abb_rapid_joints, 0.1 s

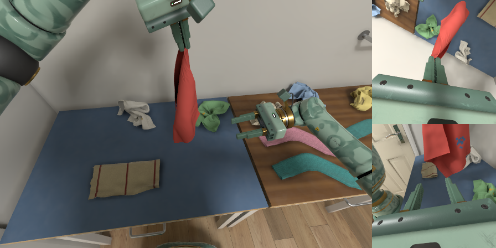R joints 34 41 -33 83 151 -92 -60, 454 -161 955, -10 96 -25, 99 10 0, 50. L joints 96 12 -58 97 126 -140 -32, 492 6 1205, 36 -16 -92, -26 93 -26, 2. Torso joints 353. Base. Head 0 52. Camera 136 0 1383, 62 0 -79, 0 -100 0
T_ROB_R: MoveAbsJ [34.3,41.4,-33.4,83.1,151.1,-91.9,-59.6], vmax, fine, tool0;
T_ROB_R: g_MoveTo 49.7;
T_ROB_L: MoveAbsJ [95.6,11.8,-58.3,96.8,125.6,-139.9,-31.8], vmax, fine, tool0;
T_ROB_L: g_MoveTo 2.0;
Set_torso [353.2];
Set_base [0.0,0.0,0.0];
Set_head [0.1,52.0];

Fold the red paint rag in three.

T_ROB_R: MoveAbsJ [34.1,41.3,-33.4,84.3,150.3,-90.8,-59.1], vmax, fine, tool0;
T_ROB_L: MoveAbsJ [95.6,11.6,-58.1,95.5,125.9,-140.0,-39.7], vmax, fine, tool0;
T_ROB_L: g_MoveTo 3.9;
Set_base [0.0,0.1,0.0];
